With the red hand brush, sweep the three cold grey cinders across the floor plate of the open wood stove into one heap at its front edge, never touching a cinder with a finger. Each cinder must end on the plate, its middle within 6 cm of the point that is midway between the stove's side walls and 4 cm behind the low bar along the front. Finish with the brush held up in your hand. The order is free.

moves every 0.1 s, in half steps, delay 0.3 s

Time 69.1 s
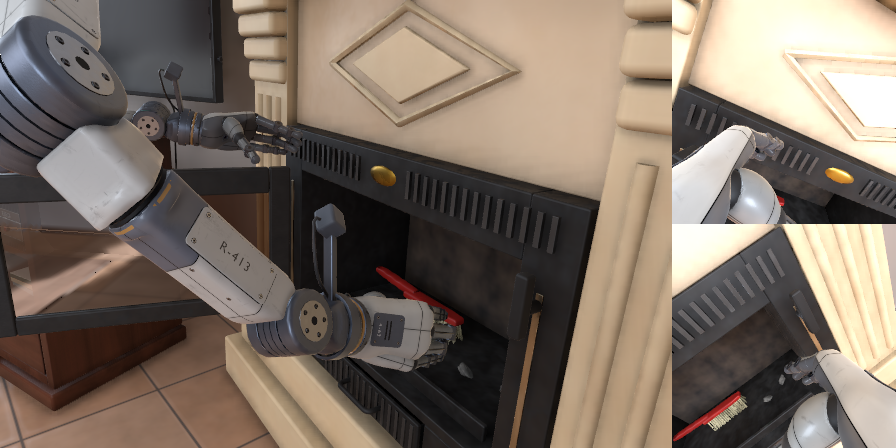C518 R520577394509541591599508487096t515488623i521606624m504606625r487607622l472604602e448509337 L473539474582537456447520418096t515512623i521394624m504394625r487393622l472396602e354542471

hold
Le499498512
Le497496530
Le498492544
Le499490548
L500502500e501488550
Le503488550
Le505486552
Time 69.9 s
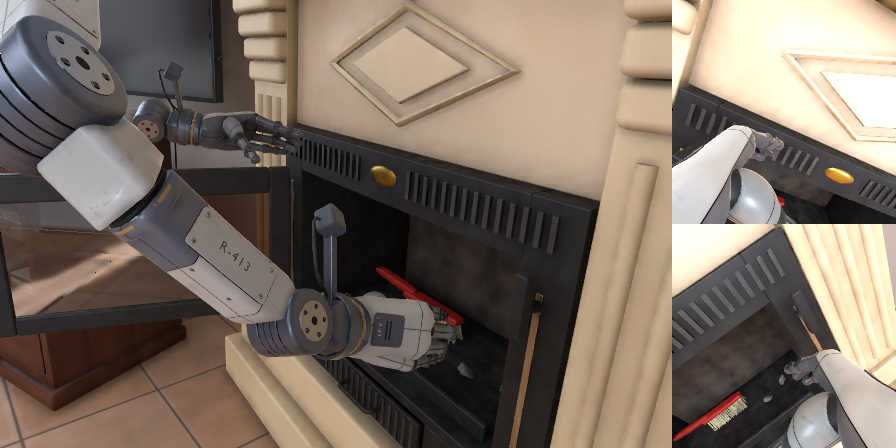C518 R520577394509541591599508487096t515488623i521606624m504606625r487607622l472604602e449509337 L473539474582537456447521418096t515512623i521394624m504394625r487393622l472396602e354541479

R498496504498500498500t500509501i500491501m500491500r500491500l500493504 L496500500498498500500e504486540
R494488517496498496500t500512501i500488501m500488500r500488500l500491505 L490500503496494500500
R485478534491494493500t500514501i500487500m500488500r500489500l501491504 L484500506492488501500
R477466552487492487500t500512500i500489500m500488500r500488500l501490504 L475498510488480501500
R469454569482490482500t500507500i500499500m500493500r500493500 L469498513486474501500
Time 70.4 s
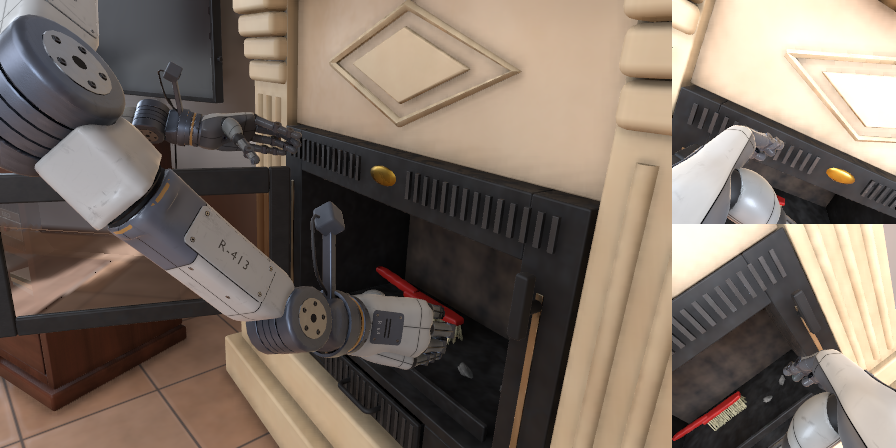C518 R519576395509542590599506487086t515496624i521596626m504598625r488598622l472598606e448509337 L472539475583536457448520417096t515512623i521394624m504394625r487393622l472396602e354538489

R465448578480488480500t500508500i500496500m500498500r500493500l500494501 L467500515484472502500
R465448578480488480500t500502500i500498500m500498500r500498500l500498500 L471500515486474501500
R464448580480488480500t500502500i500495500m500495500r500497500l500498500 L477500510490480501500
R464446582480488480500t500507500m500497500r500498500 L485498508492486499500
R464444582480488480500t500501500m500498500l500499500
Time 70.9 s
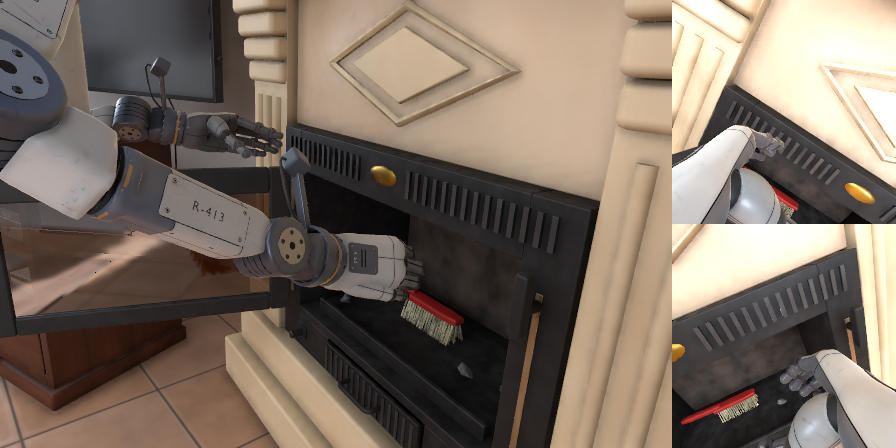C518 R511564413508556583599489497063t515510625i521587625m504588625r488586622l473587609e437512336 L464539479590533472468508405096t515512623i521394624m504394625r487393622l472396602e347540475

R466446580480488480500i500499500m500499500 L500500500
R464448580480488480500e509534529
R464448580480488480500e523534534
R464448580480488482500e532538543
R464448582480486482500
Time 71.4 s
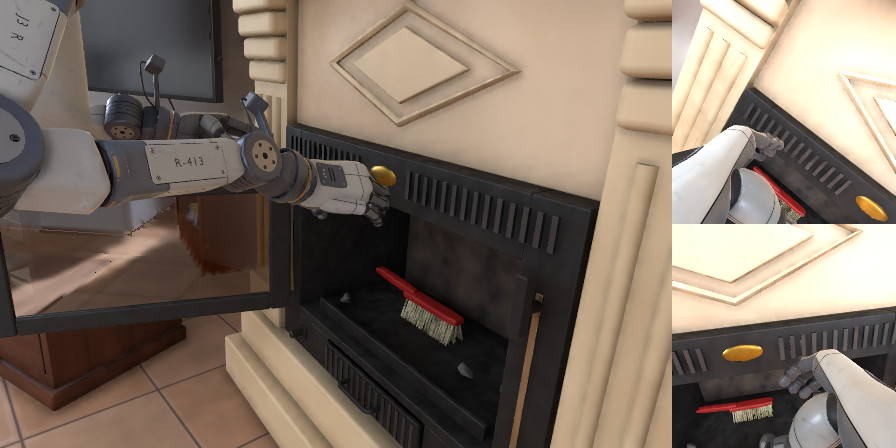C518 R501550435512569571595471512058t515511625i521584625m504584625r488584622l473586609e432522343 L462539480592532477474504403096t515512623i521394624m504394625r487393622l472396602e346540470

R462448582480486480500
R462448580480488480500
R464448580480488480500
R466450580478488482500
R465452576480488482500
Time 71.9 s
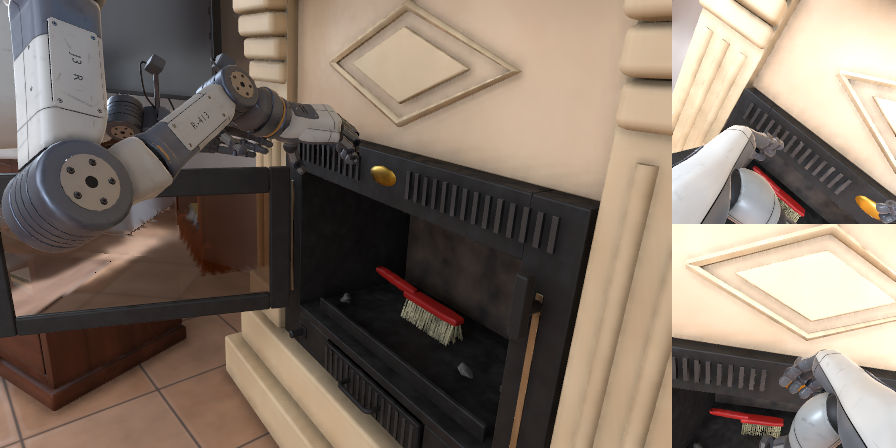C518 R493537455518578559587459527058t515511624i521584625m504584625r488584622l473586609e441531355 L462538480592532477474504403096t515512623i521394624m504394625r487393622l472396602e346540470

R468458565482490484500
R477470549487492487500
R487482531493496493500
R495492515498498498500
hold
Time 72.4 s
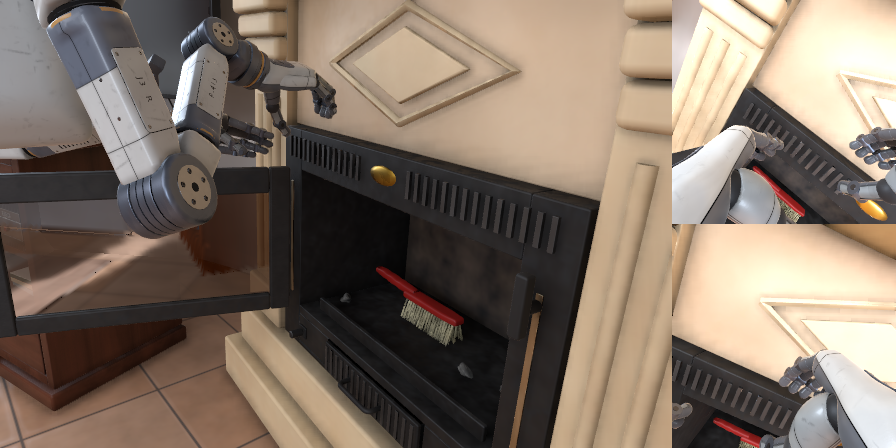C518 R483524475527585546575452545058t515511624i521584625m504584625r488584622l473586609e454539388 L462539480592532477474504403096t515512623i521394624m504394625r487393622l472396602e346540470

R500500500
hold
L500502500
R500504500 L500506500e501504508
R500512500e504510496 L500512500e501512508
R500520500e504518496 L500518500e500520504
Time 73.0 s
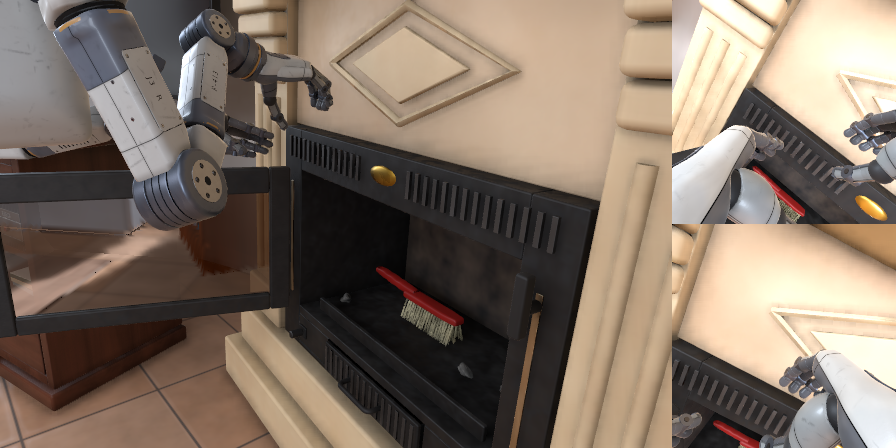C518 R483523477527585545575452546058t515511624i521584625m504584625r488584622l473586609e454538391 L462539480592532477474504404096t515512623i521394624m504394625r487393622l472396602e346540470

R500526500e502526498 L500526500e500526500
R500532500e500534500 L500532500e500534500
R500538498e500538500 L500538500e500538500
R500544498e498542496 L500544500e500542498
R496498502 L498498502
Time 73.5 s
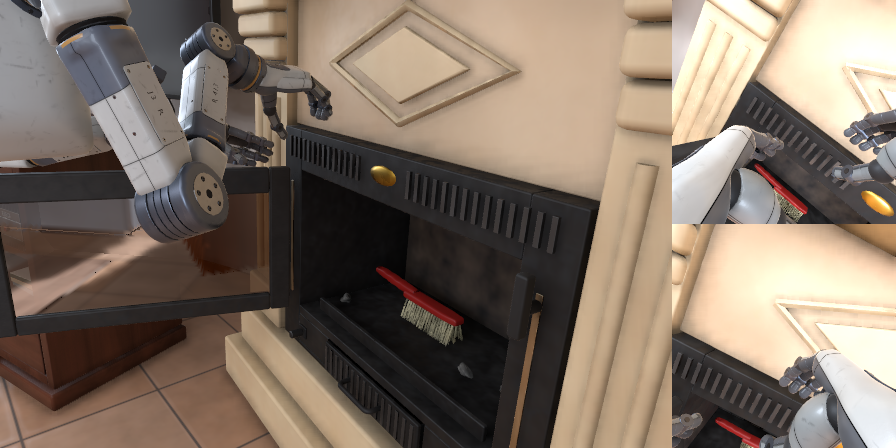C518 R483529477527585545575452546058t515511624i521584625m504584625r488584622l473586609e455544391 L462545480592532477474504403096t515512623i521394624m504394625r487393622l472396602e346545471

L498502502500500500500
hold
hold
hold
L498500500
L498498500500500498500
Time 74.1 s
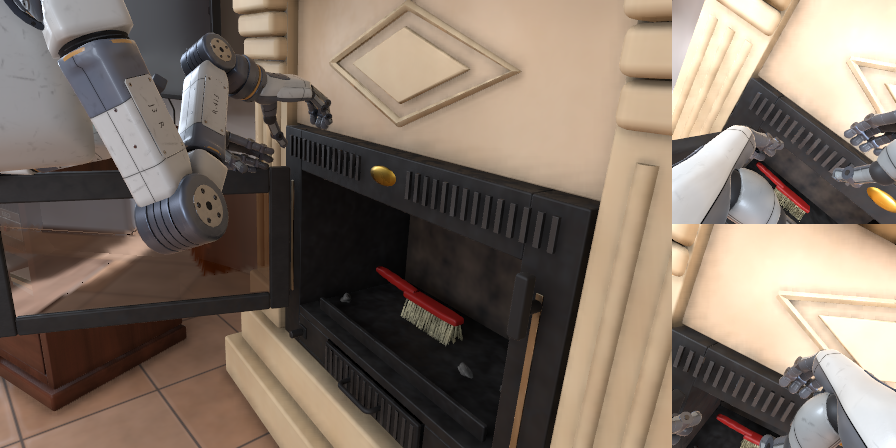C518 R483531477527585545575452546058t515511624i521584625m504584625r488584622l473586609e454545390 L462546480592532477474505404096t515512623i521394624m504394625r487393622l472396602e345546471

L494498499502502496500e491498489
L488496497501506494500e480494478
L498498500500500500500
hold
L500500500
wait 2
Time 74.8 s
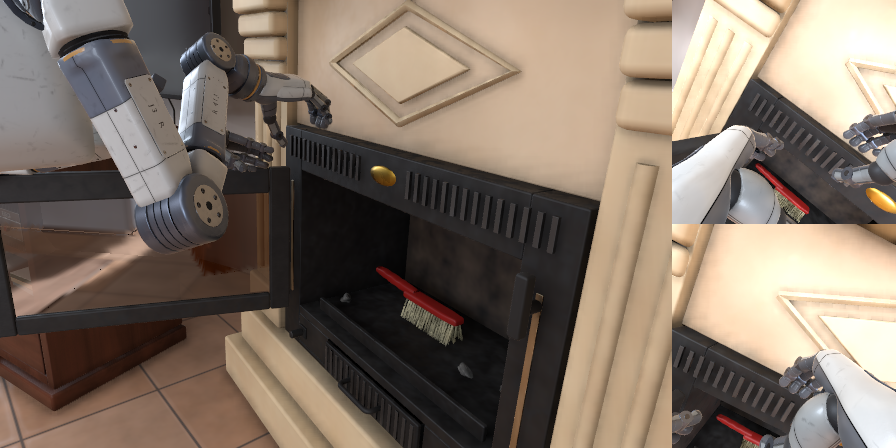C518 R483531477527585545575452546058t515511624i521584625m504584625r488584622l473586609e454545390 L462546480592531477474506404096t515512623i521394624m504394625r487393622l472396602e345546471

L498498500
R500488500e500488500 L498486500e500486500
R498472500e500470500 L500472500e500470500
R500462500e500460498 L502462500e500460500
R500470500e498466498 L500470500e500466498
R500484500e498482498 L500484502e498480498
hold
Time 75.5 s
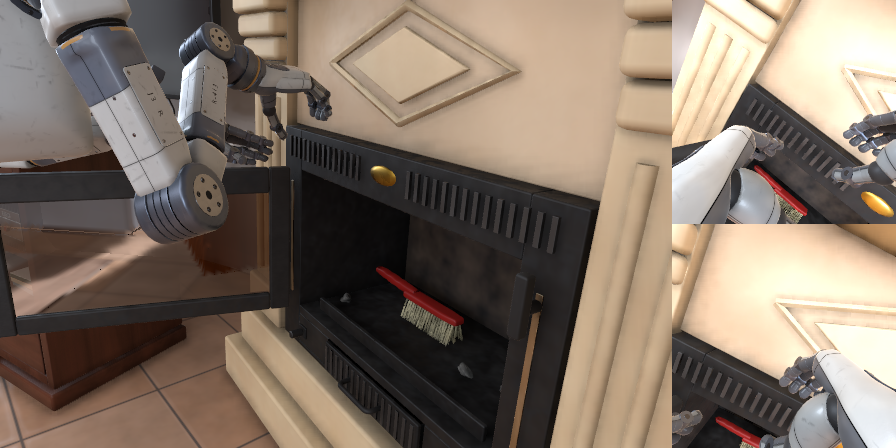C518 R482525477527585545575452546058t515511624i521584625m504584625r488584622l473586609e455540391 L462540480592531477474506404096t515512623i521394624m504394625r487393622l472396602e345541471

hold
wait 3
L498500498500502500500
L492498497502504496500e487496487
L485496495503506492500e477492472
L480494496505510489500e468488463
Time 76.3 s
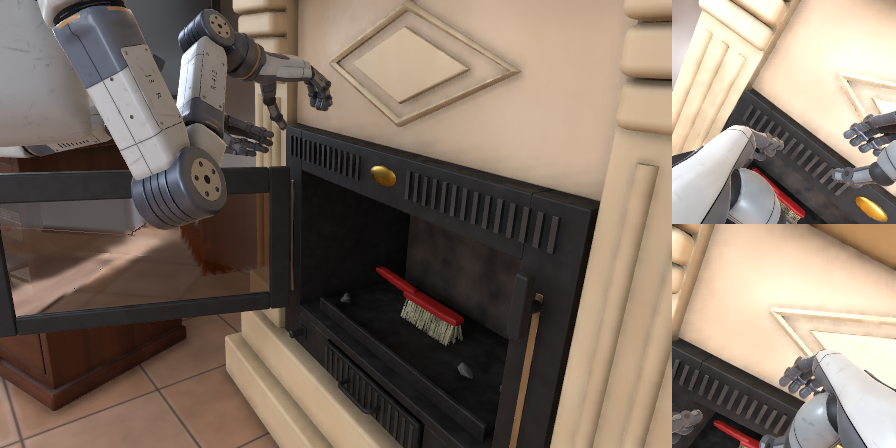C518 R482523477527585545575452546058t515511624i521584625m504584625r488584622l473586609e454538390 L462538480592531477474506404096t515512623i521394624m504394625r487393622l472396602e345539472

L471492495507512487500e462484458
L461490494511512485500e457478452
L455488494513510485500e457472452
L451490495515510487500e459468452
L451492493515510488500
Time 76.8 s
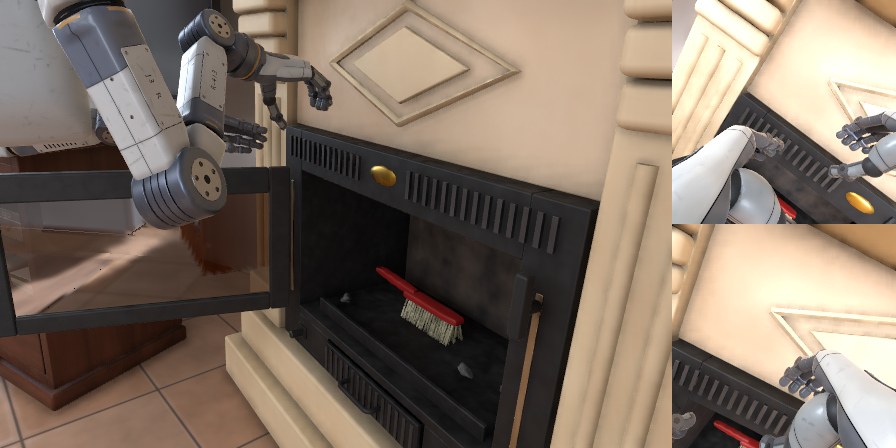C518 R482523477527585545575452546058t515511624i521584625m504584625r488584622l473586609e454538390 L456536479592524470466513407096t515512623i521394624m504394625r487393622l472396602e336535462

L455492492513508489500
L465492491509506491500
L477496494508504495500
L490498497
hold
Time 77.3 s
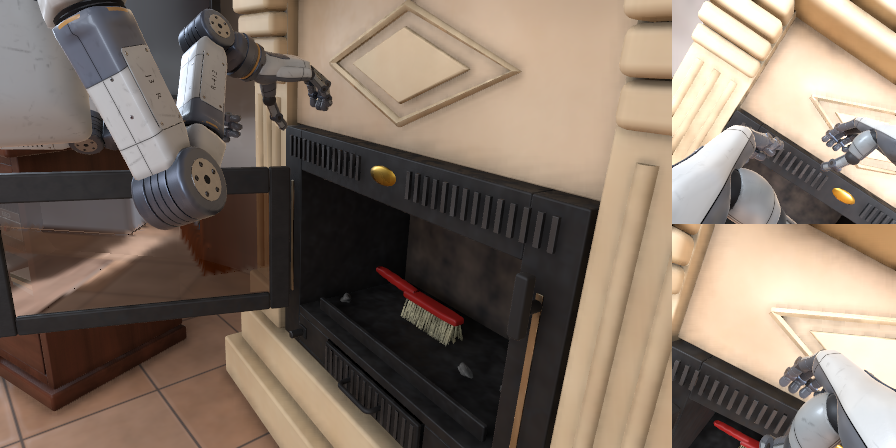C518 R482523477527585545575452546058t515511624i521584625m504584625r488584622l473586609e454538390 L443534477592518465461529413096t515512623i521394624m504394625r487393622l472396602e326527451

hold
hold
R500502500 L500502500
R500506500e500506500 L500508500e500508502
R500514500e502514500 L500514500e500516502
R500522500e502522502 L500520500e500522502
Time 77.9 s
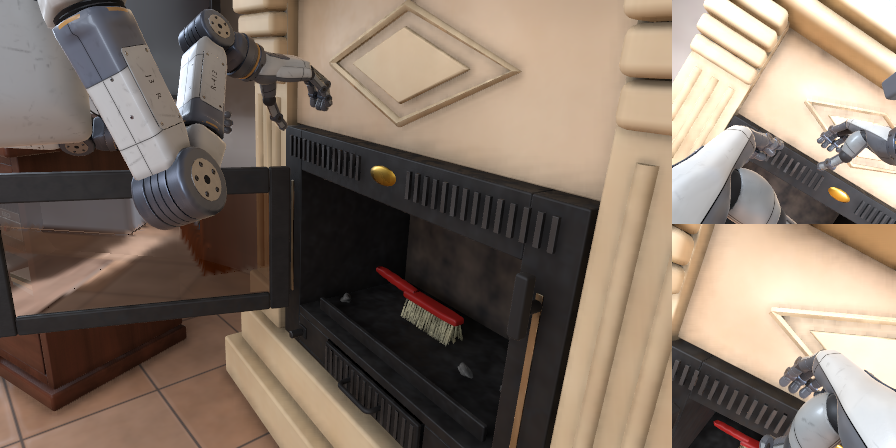C518 R482523477527585545575452546058t515511624i521584625m504584625r488584622l473586609e454538390 L441533476592518464460531414096t515512623i521394624m504394625r487393622l472396602e326526450

R500526500e500528500 L500526500e500528502
R500534500e500534500 L500534500e500534502
R500540500e500540500 L500540500e500540500
R500546500e498544498 L500546500e502544498
R500552500e495544494 L500552500e504544496
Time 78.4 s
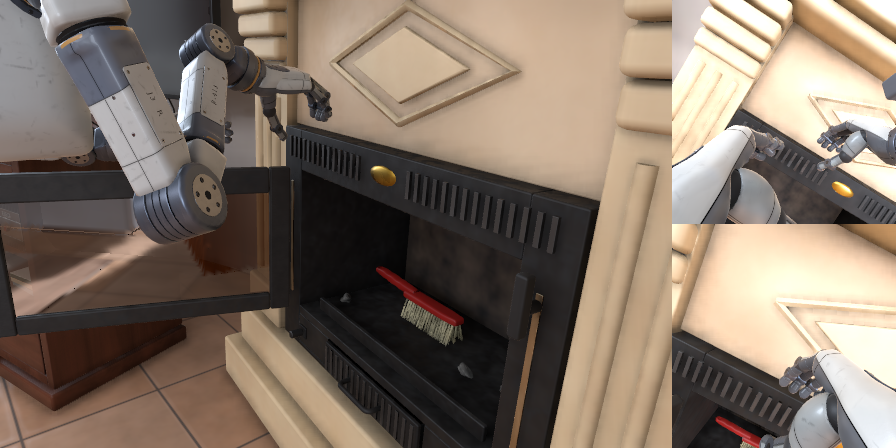C518 R482530477527585545575452546058t515511624i521584625m504584625r488584622l473586609e454544390 L441540476592518464460531414096t515512623i521394624m504394625r487393622l472396602e325532450

R500550500e495542492 L500552500e503544494
R500544500e500540498 L500544500e502542498
R500542500e500540500 L500540500e500540500
R500542500e500540500 L500542500e500540500
R500538500e500540502 L500540500e500540502
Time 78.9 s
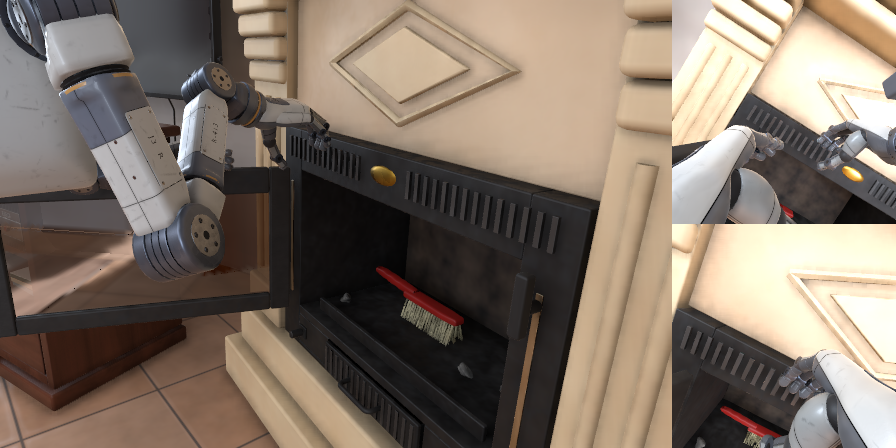C518 R482542477527585545575452546058t515511624i521584625m504584625r488584622l473586609e454554389 L441552476592518464460531414096t515512623i521394624m504394625r487393622l472396602e326542449

R500538500e500540502 L500538500e500540502
R500536500e500540502 L500536500e500540502
R500540500e500540500 L500540500e500540500
R500540500e500540500 L500540500e500540500
R500544500e500540498 L500544500e500542498
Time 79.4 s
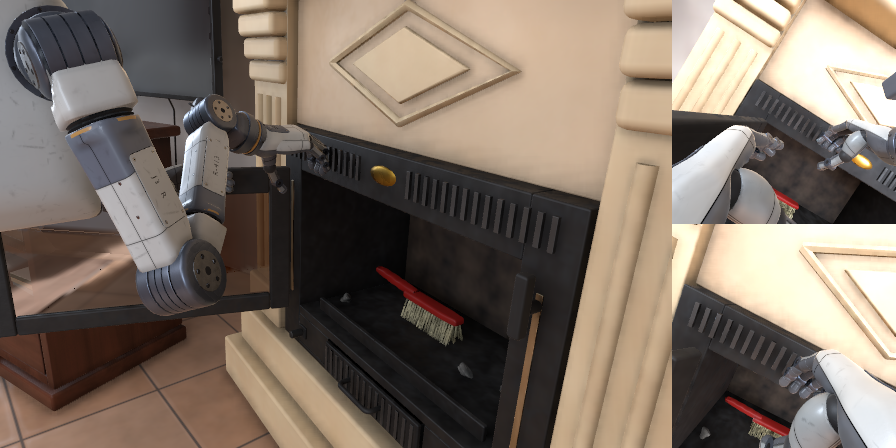C518 R483554477527585545575452546058t515511624i521584625m504584625r488584622l473586609e454567389 L441564476592518464460531414096t515512623i521394624m504394625r487393622l472396602e326555449

R500542500e500540500 L500542500e500542500
R500540500e500542502 L500540500e500542502
R500540500e500542500 L500540500e500542500
R500542500e500542500 L500542500e500542500
R500540500e500542500 L500540500e500542500
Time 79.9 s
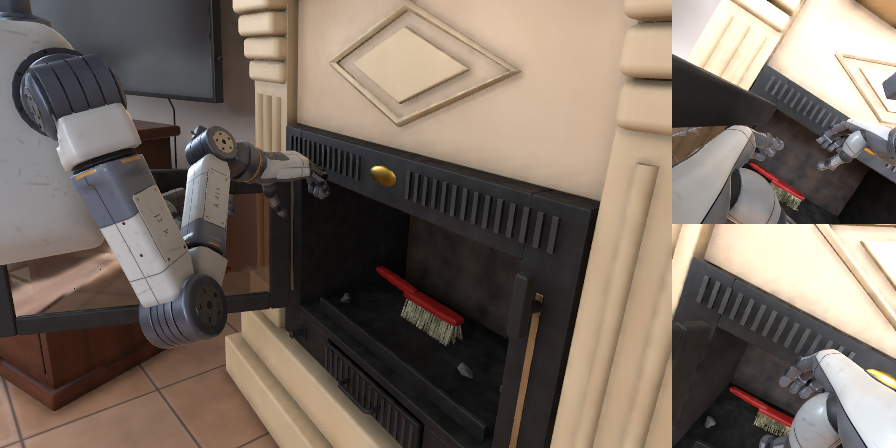C518 R483565477527585545575452546058t515511624i521584625m504584625r488584622l473586609e454578389 L441575476592518464460531414096t515512623i521394624m504394625r487393622l472396602e326566449

R500542500e500542500 L500542500e500542500
R500542500e500542500 L500542500e500542500
R500540500e502540502 L500540500e498540502
R500542500e500540500 L500542500e500540500
R500540500e500540500 L500540500e500540500
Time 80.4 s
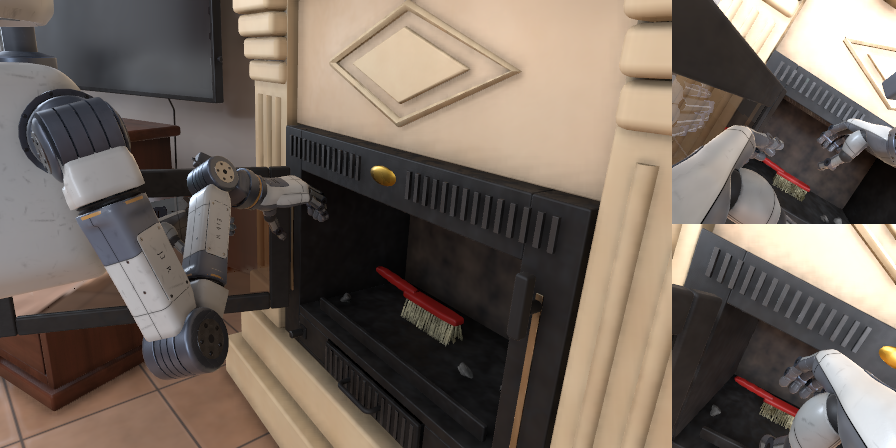C518 R483577477527585545575452546058t515511624i521584625m504584625r488584622l473586609e454590389 L441587476592518464460531414096t515512623i521394624m504394625r487393622l472396602e326578449

R500542500e500542500 L500542500e500542500
R500542500e500542500 L500544500e500542500
R500538500e500540500 L500540500e500540500
R500540500e500540500 L500538500e500540500
R500540500e500542500 L500540500e500540500
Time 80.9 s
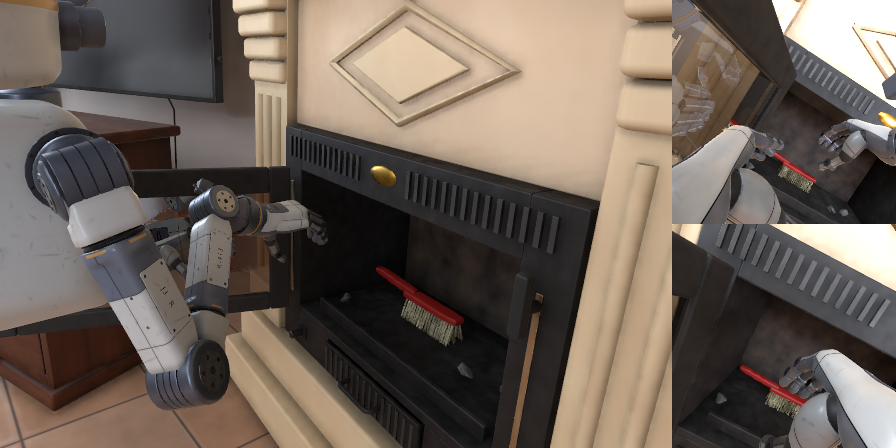C518 R483588477527585545575452546058t515511624i521584625m504584625r488584622l473586609e454601389 L441598476592518464460531414096t515512623i521394624m504394625r487393622l472396602e326589449

R500540500e500540500 L500540500e498540500
R500540500e500540500 L500540500e500540500
R500538500e500540502 L500538500e498540502
R500540500e500540500 L500540500e500540500
R500538500e500540500 L500540500e500540500
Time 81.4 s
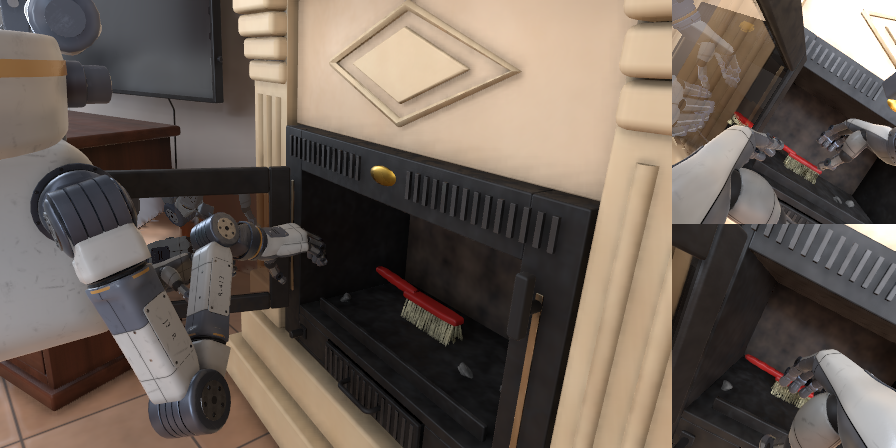C518 R483599477527585545575452546058t515511624i521584625m504584625r488584622l473586609e454612389 L441609476592518464460531414096t515512623i521394624m504394625r487393622l472396602e326600449

R500540500e500540500 L500540500e500540500
R500540500e500540500 L500538500e498540500
R500538500e502540502 L500538500e498540502
R500534500e505540506 L500534500e496540504
R500526500e505536508 L500526500e497536506
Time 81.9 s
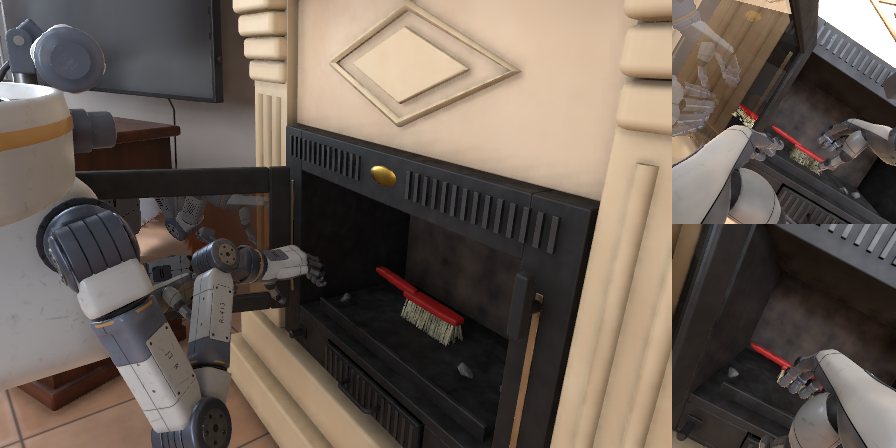C518 R483610477527585545575452546058t515511624i521584625m504584625r488584622l473586609e454623389 L441620476592518464460531414096t515512623i521394624m504394625r487393622l472396602e326611449

R500520500e503526506 L500520500e496526504
R500512500e500514502 L500512500e500514500
L500508500
hold
R500502500
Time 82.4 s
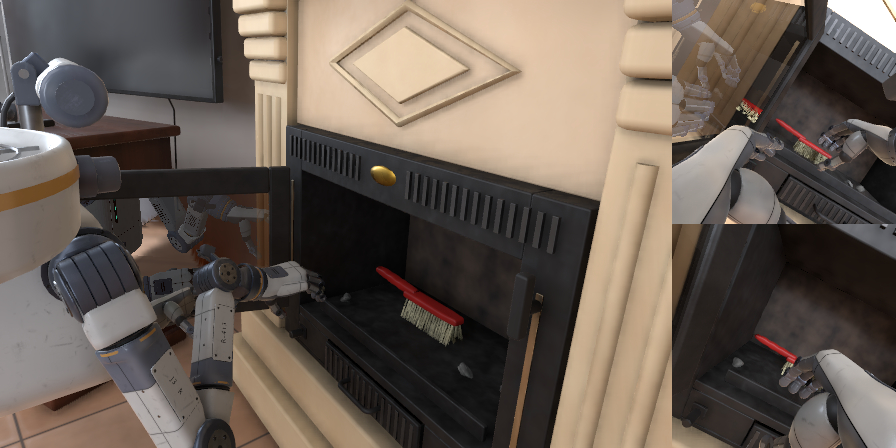C518 R482617477527585545575452546058t515511624i521584625m504584625r488584622l473586609e454631391 L441626476592518464460531414096t515512623i521394624m504394625r487393622l472396602e325619451

hold
hold
R513502509
R526502522
R544500536
R559498548
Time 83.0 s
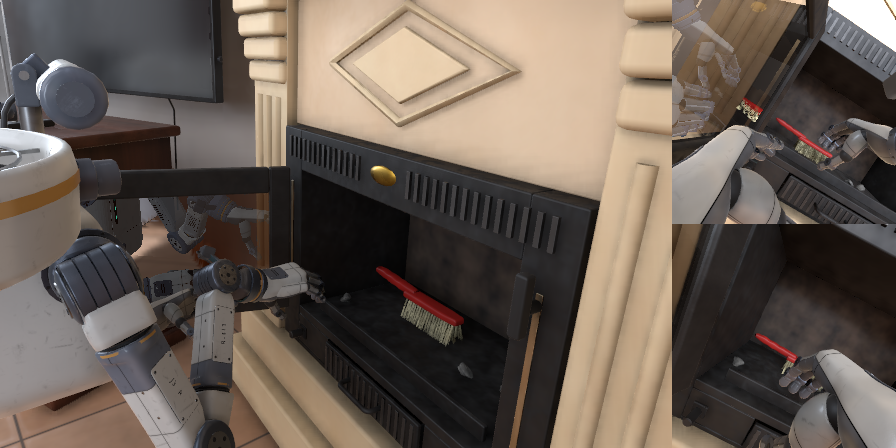C518 R484617478527585545575452546058t515511624i521584625m504584625r488584622l473586609e455631391 L441627476592518464460531414096t515512623i521394624m504394625r487393622l472396602e326619450

R570498555
R572500559
R572500559502500502500
R572500559e534468543
R574498561
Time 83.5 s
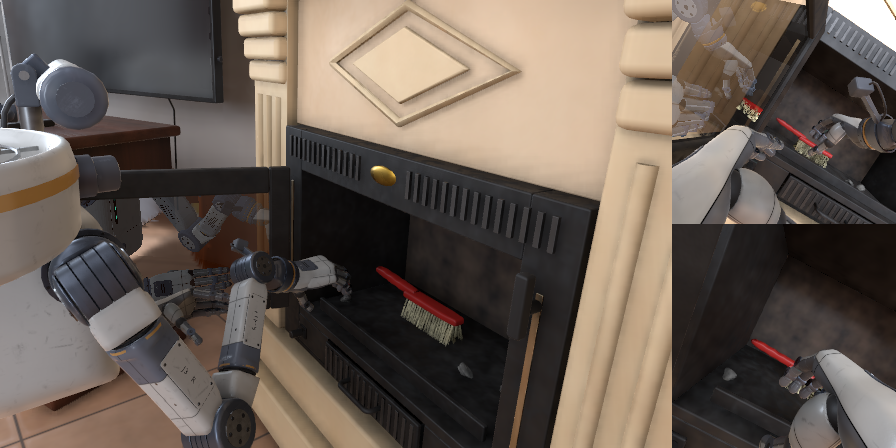C518 R500617491527585545575452546058t515511624i521584625m504584625r488584622l473586609e462627401 L441627476592518464460531414096t515512623i521394624m504394625r487393622l472396602e326619450

R574498561e538456542
R574500561e544446540
R572500559500500500500e544438538
R570498555e532440543
R565498552
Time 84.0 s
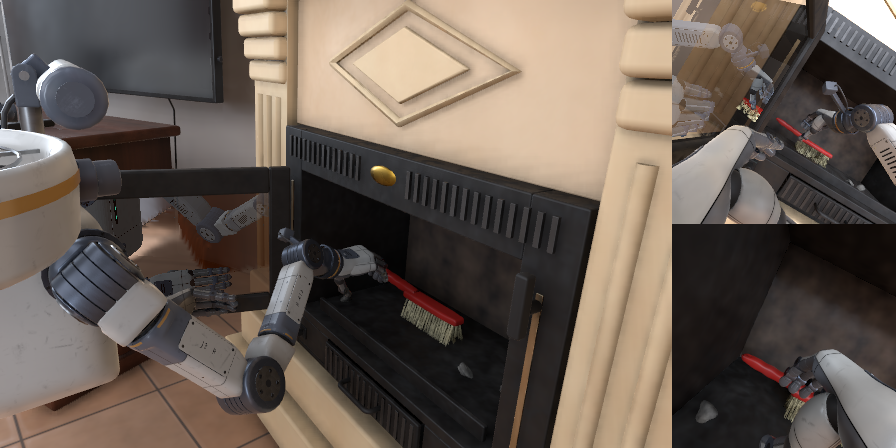C518 R520617507526585545575453546058t515511624i521584625m504584625r488584622l473586609e472616413 L441627476592518464460531414096t515512623i521394624m504394625r487393622l472396602e326619450

R552500541
R533500527
R517500514502500500500
hold
hold
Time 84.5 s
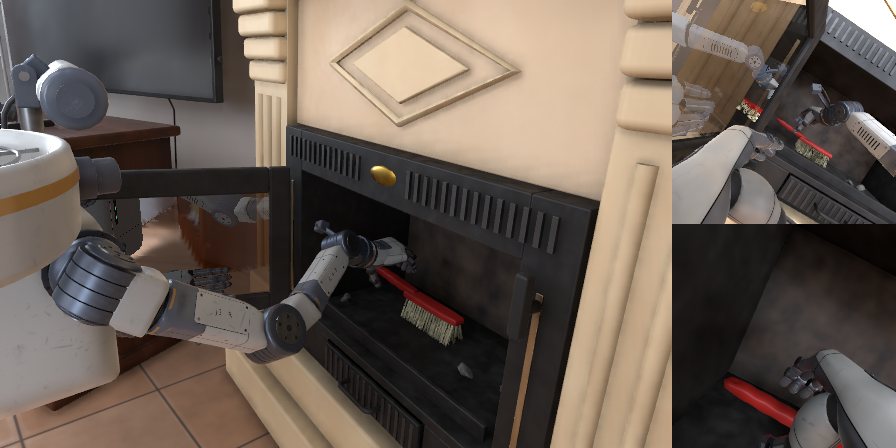C518 R535617519525586545576453546058t515511624i521584625m504584625r488584622l473586609e477602425 L441627476592518464460531414096t515512623i521394624m504394625r487393622l472396602e326620450

hold
R505514508
R510530515
R512538521500498498500
R512540523
R510536519
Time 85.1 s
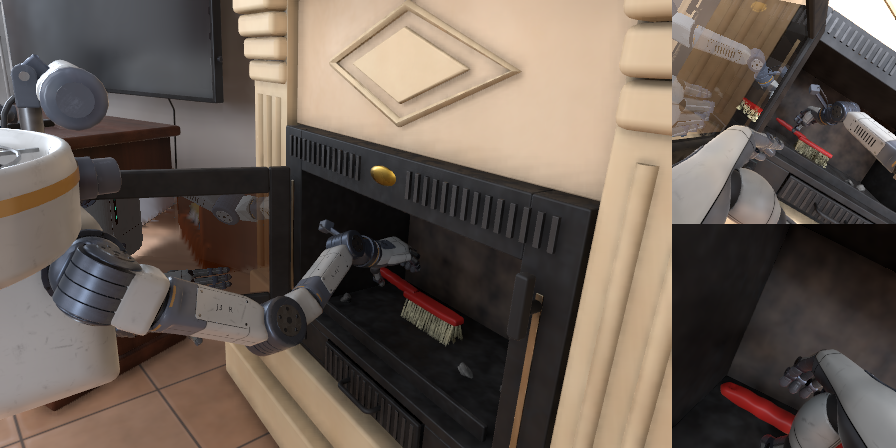C518 R536619521525585546576453546058t515511624i521584625m504584625r488584622l473586609e476601427 L441627476592518464460531414096t515512623i521394624m504394625r487393622l472396602e326620450

R508528515
R508526515
R507522513
R505512506
hold
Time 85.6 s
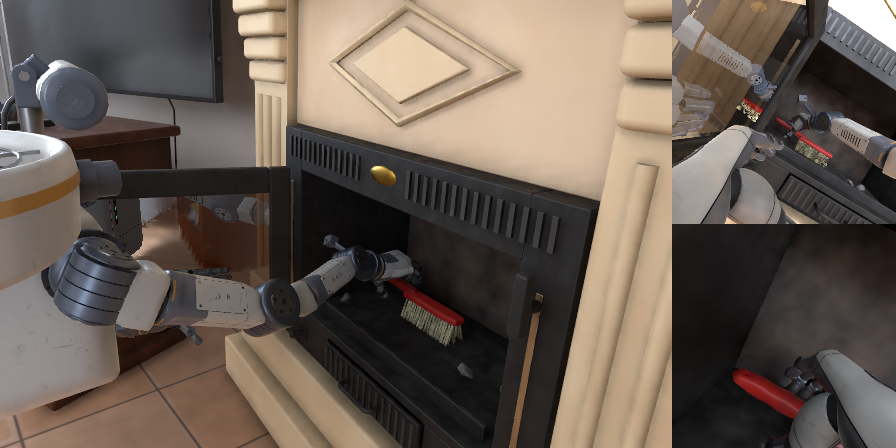C518 R539628526525585546575453547058t515511624i521584625m504584625r488584622l473586609e472595436 L441627476592518464460531414096t515512623i521394624m504394625r487393622l472396602e326620450

hold
Rt500505500i500494500m500494500r500494500l500494500
Rt500512500i500488500m500488500r500488500l500488500
Ri500488500m500488500r500488500l500489500
Rt500511500i500488500m500488500r500488500l500489500
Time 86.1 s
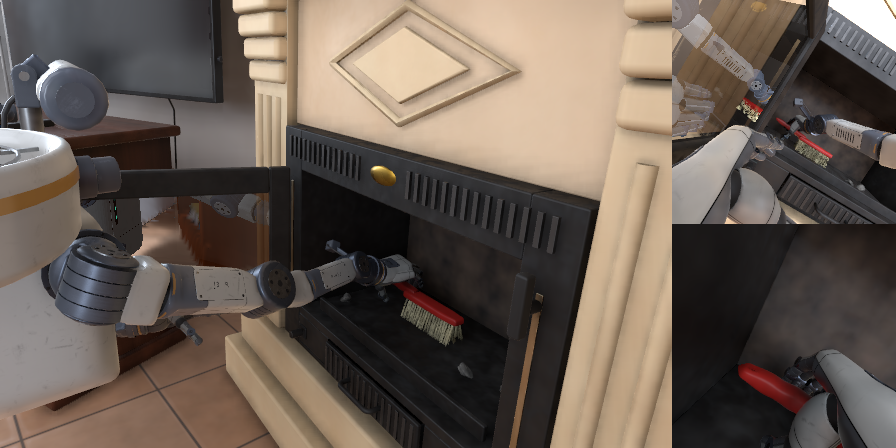C518 R540630527525585546575453547055t515512625i521582625m504582625r488583622l473584609e471592438 L441627476592518464460531414096t515512623i521394624m504394625r487393622l472396602e326620450

Rt500509500i500495500m500495500r500495500l500495500
Rt500503500i500495500m500495500r500495500l500495500
Ri500499500m500499500
Rt500504498i500495499m500497499
Rt500505500i500495500m500495500r500495500l500495500
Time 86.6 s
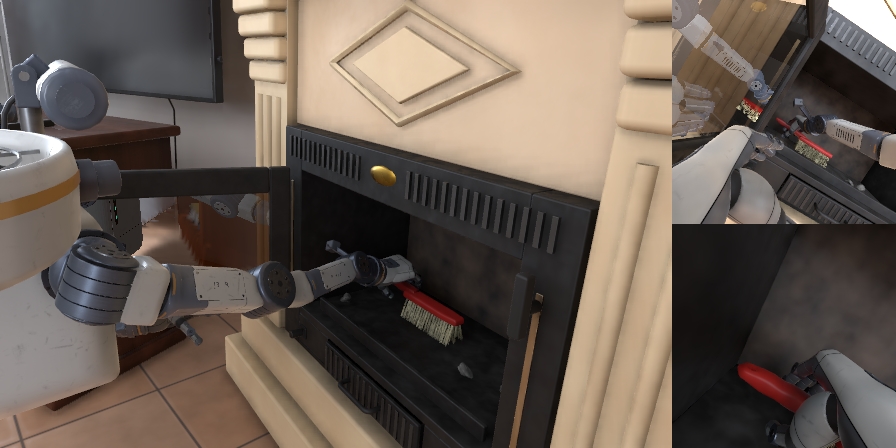C518 R540630527525585546575453547025t515527625i521567626m504567626r488567622l472569609e471592438 L441627476592518464460531414096t515512623i521394624m504394625r487393622l472396602e326620450

Ri500495500m500495500r500494500l500495500
Rt500502501i500496500m500495500r500494500l500494500
Rt500504500i500495500m500495500r500494500l500494500
Rt500505500i500495500m500495500r500494500l500494500
Rt500505500i500495500m500495500r500494500l500499500
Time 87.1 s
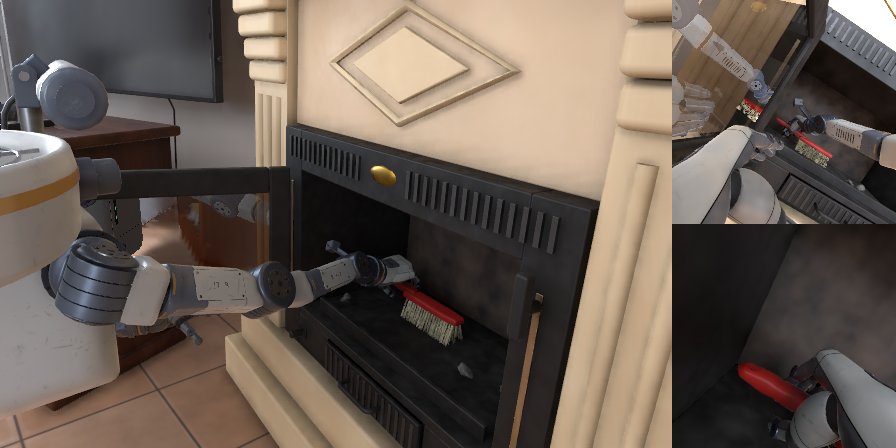C518 R540630527525585546575453547014t515531625i521560625m504560625r488560622l472562609e471592438 L441627476592518464460531414096t515512623i521394624m504394625r487393622l472396602e326620450

Rt500505500i500494500m500495500r500495500
Rt500500499i500495500m500495500
Rt501511496i500495498m500498499r500497499l501498500
Rt502523491i499490495m500497497
Rt504531486i499488493m500495496r500499500l500498499
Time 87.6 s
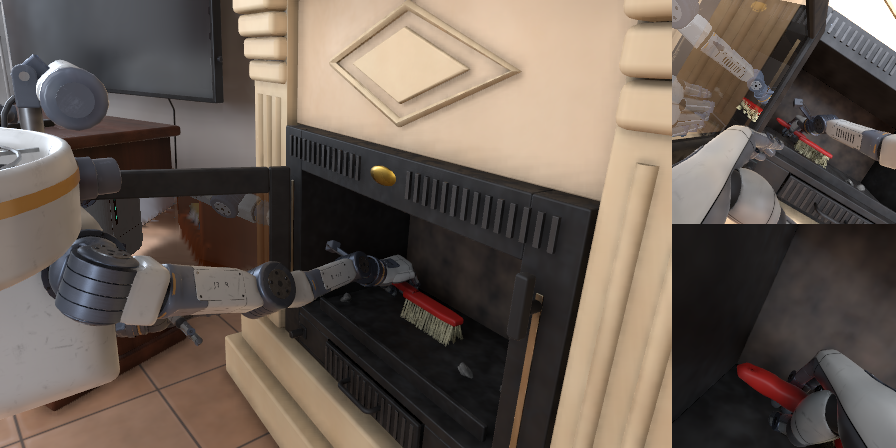C518 R540630527525585546575453547002t515536625i521553626m504552626r488551622l472559610e471592438 L441627476592518464460531414096t515512623i521394624m504394625r487393622l472396602e326620450

Rt503525488l500497499
Rt503522489i499486493r500499500
Rt503520491i498485493
Rl501498500
hold
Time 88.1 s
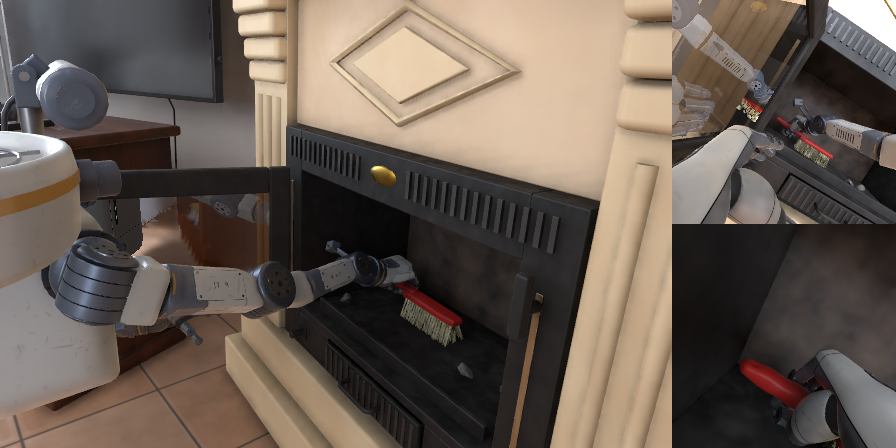C518 R540631527525585546575453547000t516545621i524551624m504549623r487550622l472557609e471592438 L441627476592518464460531414096t515512623i521394624m504394625r487393622l472396602e326620450

Rt503520491l501498499
R500496498498500498500i495486494l502497499
R501494494494496497500l502498499
R501490488485492493500i496485493m501497499l501499500e518500480
R500484482477488490500i498483492r500499500e524496476
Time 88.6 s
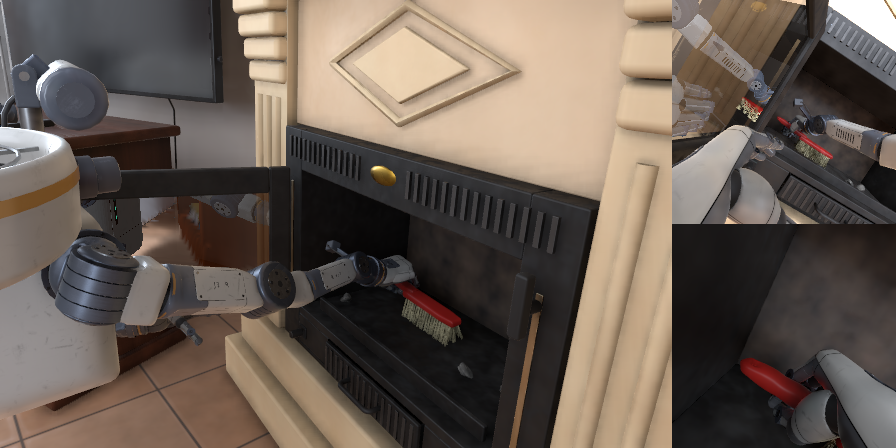C518 R540630527526585545574452547000t516545622i524551624m504549622r487549622l473555609e471593438 L441627476592518464460531414096t515512623i521394624m504394625r487393622l472396602e326620450

R500480478473486489500t505519491l499501501e526496477
R500480478471484489500m500496498
R500478478471484489500l499500500
R500478478471484489500
R500480476471484489500l500499500
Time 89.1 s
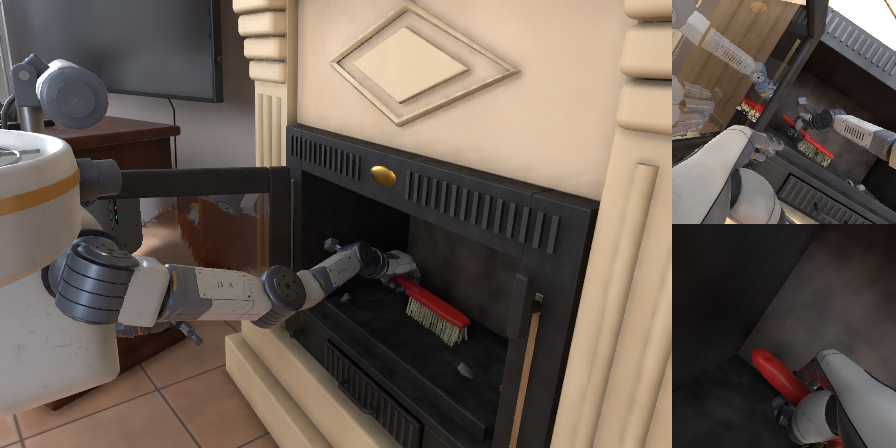C518 R540627521529591530565458564000t514545622i520552625m504549623r487548622l473555609e477592432 L441627476592518464460531414096t515512623i521394624m504394625r487393622l472396602e326619450

R501480472471484487500
R500482464473484487500
R499486452473484489500i499482491l500498500
R500488438473486489500
R499490428473486491500
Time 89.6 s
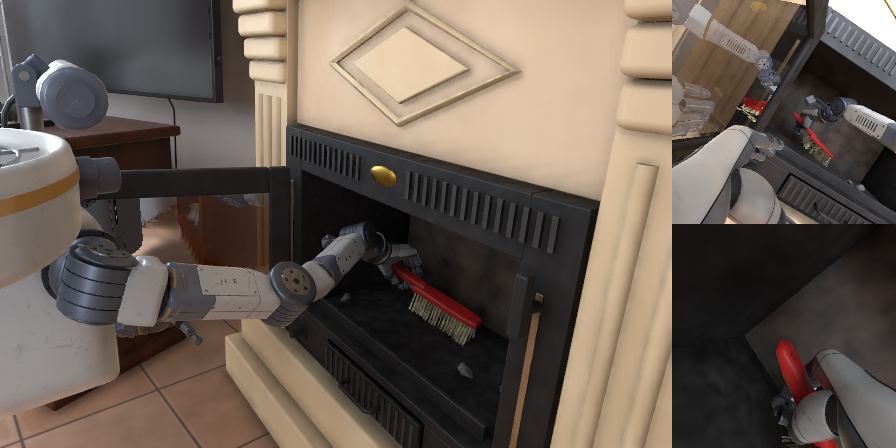C518 R540621513537592510550471582000t514545622i520552625m504549623r487548622l473555609e481589428 L441627476592518464460531414096t515512623i521394624m504394625r487393622l472396602e326619450

R501492424475488490500r501496498l501497499
R501490424477488490500r501495497
R499492432479490490500
R499492450483492494500i496483491r501497499
R501496470488496497500t505519491
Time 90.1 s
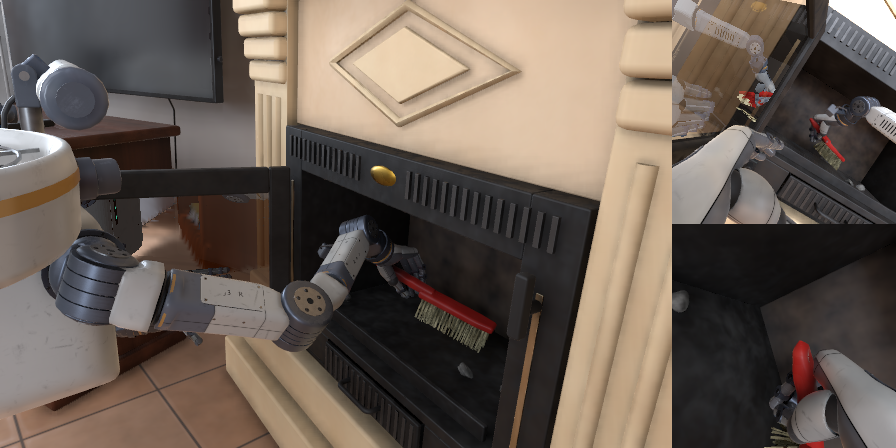C518 R540619495545589495538486592000t515546622i523550624m504549623r488548621l473553609e487591415 L441627476592518464460531414096t515512623i521394624m504394625r487393622l472396602e326619450

R501498486494498499500
Rr500497498
Ri497482491
Rt505518492l501498499
hold
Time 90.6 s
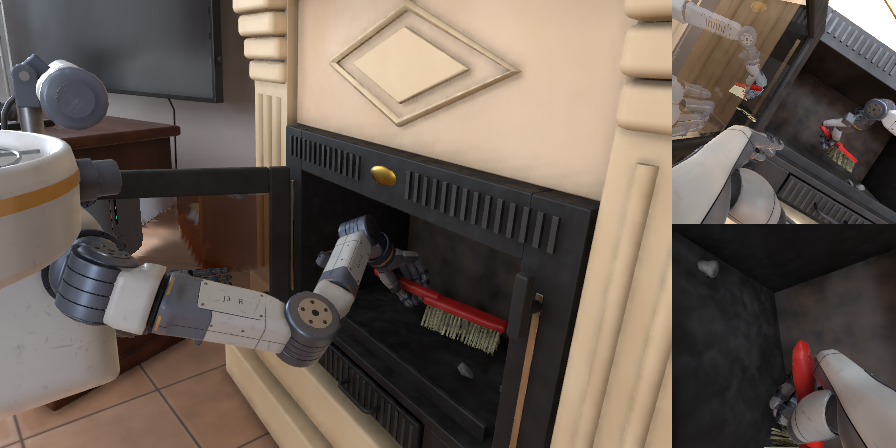C518 R540618485549586488532495595000t515546622i523551624m504549623r488547621l473553609e490591406 L441627476592518464460531414096t515512623i521394624m504394625r487393622l472396602e326619450

hold
R500496502t506520491
Rm501496498
R500498500500500496500
R500498500m500496498
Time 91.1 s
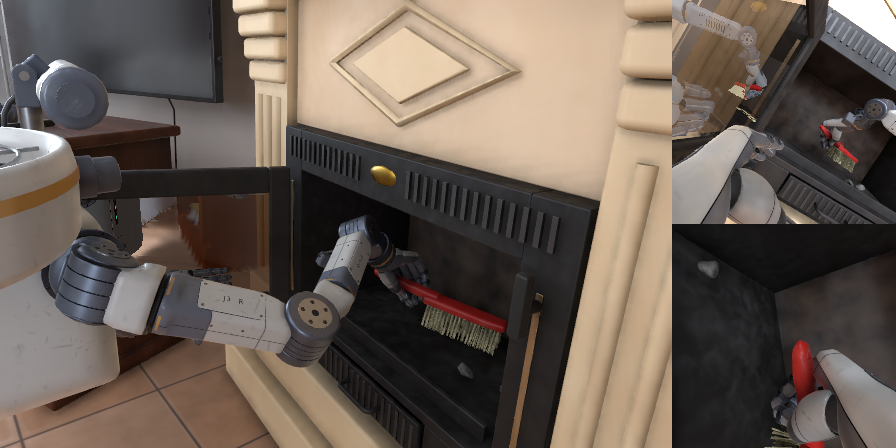C518 R541618486549587488532495594000t515545622i520551625m504548623r487547621l472552609e490591406 L441627476592518464460531414096t515512623i521394624m504394625r487393622l472396602e326619450

hold
R502498498498500500500
R504500483498496500500t506519491
R510500463496490500500
R518502436494480503500
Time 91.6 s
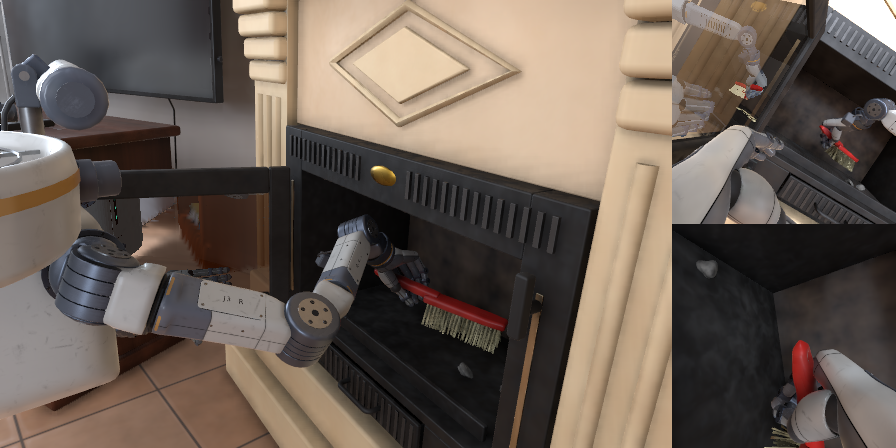C518 R541618486549586488532494594000t515545622i520551625m504548623r487547621l472552609e490591406 L441627476592518464460531414096t515512623i521394624m504394625r487393622l472396602e326619450

R522502413492474505500
R524502397494472505500
R524502395498470504500
R523500389500468502500
R521496389504468500500t507519492
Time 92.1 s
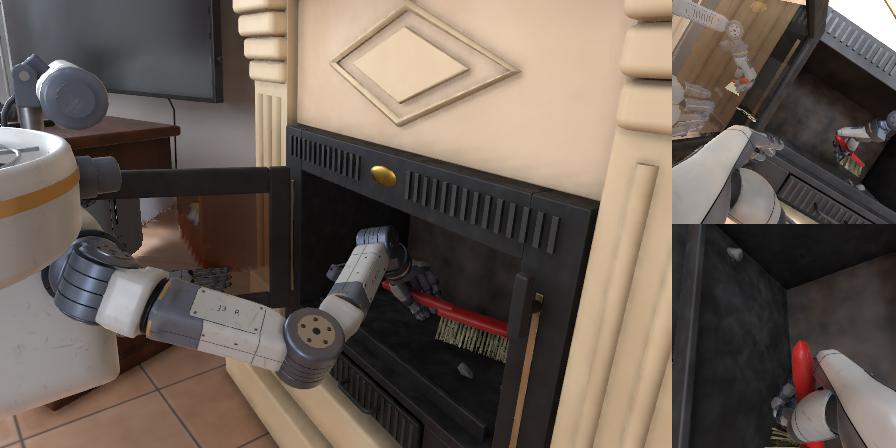C518 R545619467548587493514499599000t515545622i520551625m504548623r487547621l472552609e491590388 L441627476592518464460531414096t515512623i521394624m504394625r487393622l472396602e326619450

R519496390506468499500
R520500396508472501500
R516518422506478499500
R510540455504486500500
R500542482500488500500
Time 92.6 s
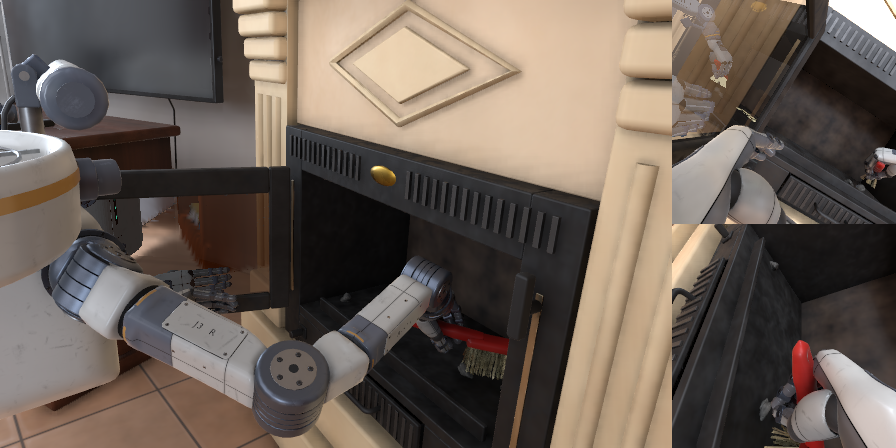C518 R550619438546588512485495599000t515545623i520551625m504548623r487547621l472552609e486587365 L441627476592518464460531414096t515512623i521394624m504394625r487393622l472396602e326619450

R492530497500486498500
R483514510500478498500
R475506514498468500500
R473498517498464500500
R473498517500464498500
